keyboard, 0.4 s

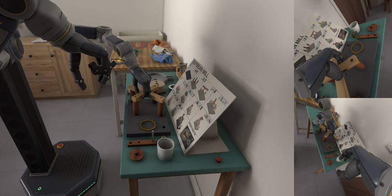R -148 201 428, 0 100 0, 70 0 71, 40, tips 15 19 125, 24 74 126, 6 75 126, -10 40 66, -21 39 59. L -31 436 771, 2 100 2, -76 0 65, 24, tips 15 -27 124, 24 -66 125, 7 -67 125, -10 -43 56, -22 -42 51. Base. Camera 1301, 0 51 86, 100 1 0

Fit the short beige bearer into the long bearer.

R> x1 L> z11 thumb 0 9 1 index 0 -7 0 middle 0 -7 1 ring 0 0 2 little 0 0 2
